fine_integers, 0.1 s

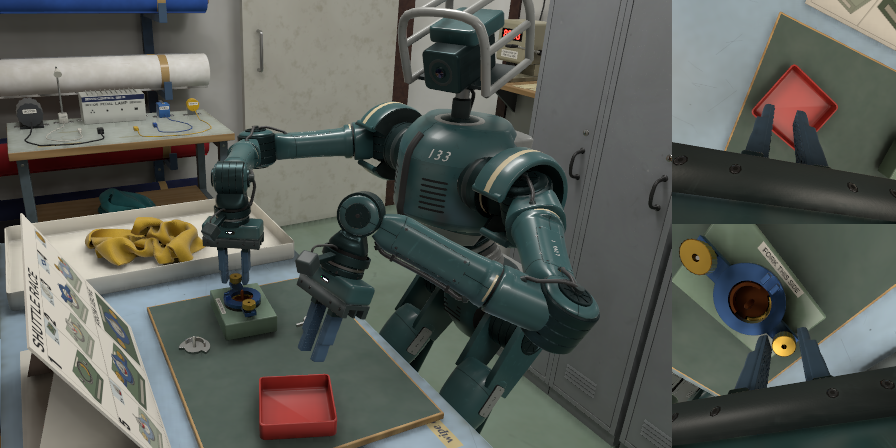R 493 -81 79, 0 1 -100, 83 -56 -1, 31. L 508 296 148, 37 5 -93, 15 -99 1, 22. Base. Camera 847 957 659, -45 -80 -39, -88 48 3
49267,-8062,7937,-27645,-14629,-78,3050,50787,29601,14835,-30546,-2244,-5927,2244,0,0,0

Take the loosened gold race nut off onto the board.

49273,-8086,7934,-30312,-7775,-127,3050,50780,29608,14819,-30546,-2243,-5924,2244,1,1,0
